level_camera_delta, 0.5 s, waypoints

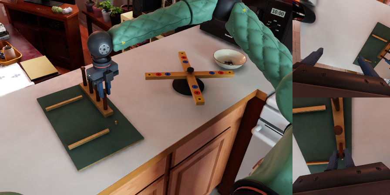R -148 633 819, 0 100 0, 73 0 68, 21. L -519 412 585, 0 100 0, 73 0 69, 110. Camera 1655, 1 62 78, 100 -2 0

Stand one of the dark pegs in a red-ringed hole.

R508454504500500500492 L500500500500500500500
